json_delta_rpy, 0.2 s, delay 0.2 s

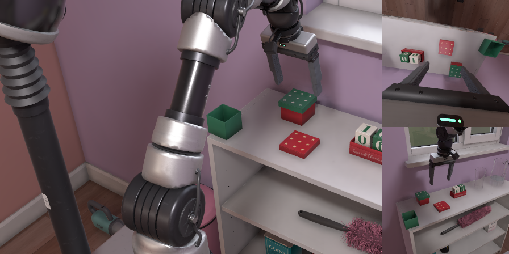R 633 114 195, 25 0 -97, 0 100 0, 102. Camera -532 -634 1052, 59 57 -57, 64 -76 -11

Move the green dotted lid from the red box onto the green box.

{"arm": {"position": {"x": 29.8, "y": 21.3, "z": -23.0}, "rotation": {"roll": -0.3, "pitch": -1.2, "yaw": 0.4}}}
